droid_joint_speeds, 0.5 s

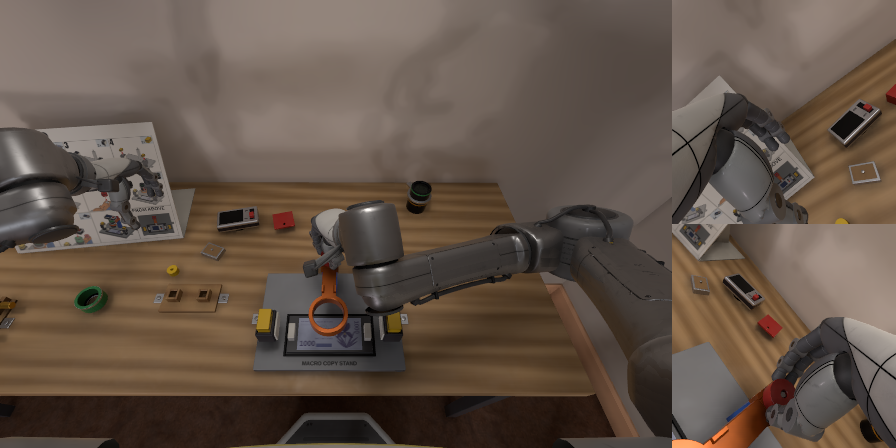R joints 53 34 -79 136 20 -92 81, 461 17 156, 0 0 -100, 91 41 0, 26, tips 15 30 134, 26 70 134, 9 73 136, -11 46 60. L joints 22 86 -37 132 44 -59 63, 542 391 213, 0 0 -100, -100 1 0, 73, tips 11 -7 134, 25 -96 136, 7 -95 135, -11 -43 71. Torso joints 787. Base. Head 0 52. Camera 130 3 679, 62 0 -79, 0 -100 0

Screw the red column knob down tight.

[-0.01, -0.07, 0.00, -0.01, -0.01, -0.17, 0.16, 0.90, 0.000, 0.000, 0.000, 0.000, 0.000, 0.000, 0.000, 0.003, 0.002, 0.000, 0.000, 0.000, 0.00, 0.00, 0.00, 0.00, 0.00, 0.00, 0.00, 0.30, 0.000, 0.000, 0.000, 0.000, 0.000, 0.000, 0.000, 0.000, 0.000, 0.000, 0.000, 0.000, 0.000, 0.000, 0.000, 0.000, 0.00, 0.00]
